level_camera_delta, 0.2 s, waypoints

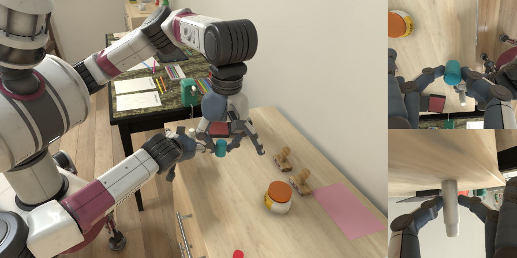R -12 517 606, 27 55 79, -95 0 32, 17, tips 0 -21 144, 23 84 143, 0 14 145, -23 82 143. L 62 379 434, 0 100 -1, -100 0 -9, 18, tips 0 19 144, 23 -84 142, 0 -16 146, -23 -83 143. Camera 1391, 0 61 80, 100 0 0

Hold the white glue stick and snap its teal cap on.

R500500500500500500485t500522490i500504498m500466481r500499501 L482489548500471501485t500479491i500502501m500533482r500504502
